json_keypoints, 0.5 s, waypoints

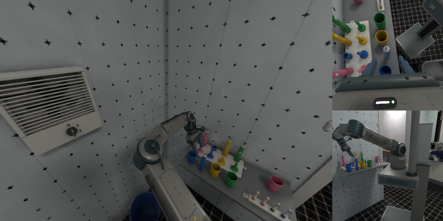R 540 33 175, -27 -42 -87, -85 53 0, 62. Base. Camera 13 164 734, 86 13 -48, 15 -99 0
{"arm": {"points": [572.0, 83.3, 278.8, 574.7, 10.9, 174.8, 505.6, 54.4, 174.8]}, "base": [0.0, 0.0, 0.000]}

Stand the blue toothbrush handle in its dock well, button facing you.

{"arm": {"points": [582.9, 21.0, 257.5, 548.2, -32.6, 148.0, 523.9, 45.3, 148.0]}}
